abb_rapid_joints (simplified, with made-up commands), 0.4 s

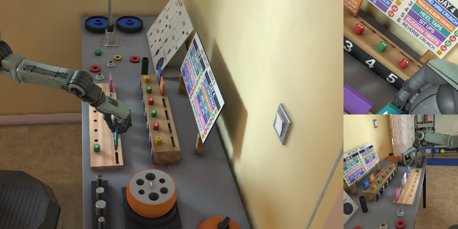R joints 20 4 92 19 -64 -33, 583 -104 104, 0 0 -100, 99 15 0, 3, tips 19 45 149, 31 66 150, 8 67 150, -14 49 71. Torso joints 825. Base. Camera 695 -1397 1254, 5 77 -63, 100 0 8
MoveAbsJ [20.3,4.0,91.8,19.3,-63.6,-32.9], v10, fine, tool0;
g_MoveTo 2.6;
Set_thumb [19.1,44.8,148.5];
Set_index [31.1,65.9,150.2];
Set_middle [8.0,66.9,149.6];
Set_ring [-13.7,49.2,71.4];
Set_torso [825.2];
Set_base [0.0,0.0,0.0];

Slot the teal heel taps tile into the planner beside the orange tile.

MoveAbsJ [14.5,9.2,96.3,14.7,-71.3,-23.9], v300, fine, tool0;
g_MoveTo 0.0;
Set_thumb [21.3,64.3,141.3];
Set_index [28.9,56.0,146.4];
Set_middle [7.4,58.8,145.7];
Set_ring [-13.7,50.1,68.9];
Set_base [-0.1,0.0,0.0];
